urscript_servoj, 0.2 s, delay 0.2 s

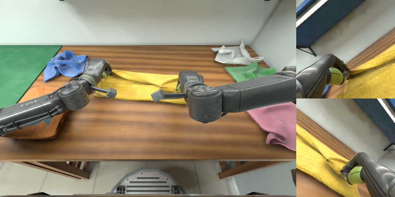R joints 93 41 -97 142 -149 102 -77, 427 -124 39, 37 -4 -93, 92 -10 37, 0, tips 14 42 124, 22 50 126, 5 50 125, -13 48 122, -27 49 109. L joints 56 57 -70 127 -4 -61 80, 539 177 33, 66 -8 -75, -75 8 -66, 0, tips 18 -50 121, 21 -60 127, 4 -49 124, -12 -48 122, -28 -50 109. Torso joints 219. Base. Head 0 52. Camera 97 0 401, 62 0 -78, 0 -100 0
servoj([1.6174, 0.7102, -1.6881, 2.4753, -2.6084, 1.7843, -1.3459]) # right
rq_move(255) # right
set_thumb([0.014, 0.042, 0.124]) # right
set_index([0.022, 0.050, 0.126]) # right
set_middle([0.005, 0.050, 0.125]) # right
set_ring([-0.013, 0.048, 0.122]) # right
set_little([-0.027, 0.049, 0.109]) # right
servoj([0.9844, 1.0008, -1.2169, 2.2237, -0.0670, -1.0692, 1.3876]) # left
rq_move(255) # left
set_thumb([0.018, -0.050, 0.121]) # left
set_index([0.021, -0.060, 0.127]) # left
set_middle([0.004, -0.049, 0.124]) # left
set_ring([-0.012, -0.048, 0.122]) # left
set_little([-0.028, -0.050, 0.109]) # left
set_torso([0.219])
set_base([0.000, 0.000, 0.0000])
set_head([-0.0009, 0.8992])

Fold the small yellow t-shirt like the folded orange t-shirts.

servoj([1.6273, 0.7248, -1.6341, 2.4432, -2.4690, 1.7409, -1.3775]) # right
rq_move(172) # right
set_thumb([0.015, 0.021, 0.124]) # right
set_index([0.021, 0.071, 0.125]) # right
set_middle([0.004, 0.068, 0.125]) # right
set_ring([-0.012, 0.067, 0.121]) # right
set_little([-0.027, 0.068, 0.109]) # right
servoj([1.0788, 0.9906, -1.2096, 2.2117, 0.1862, -1.1186, 1.2764]) # left
rq_move(170) # left
set_thumb([0.014, -0.020, 0.125]) # left
set_index([0.021, -0.069, 0.125]) # left
set_middle([0.004, -0.070, 0.126]) # left
set_ring([-0.012, -0.068, 0.121]) # left
set_little([-0.028, -0.067, 0.110]) # left
set_base([0.000, 0.000, -0.0001])
set_head([0.0014, 0.8987])
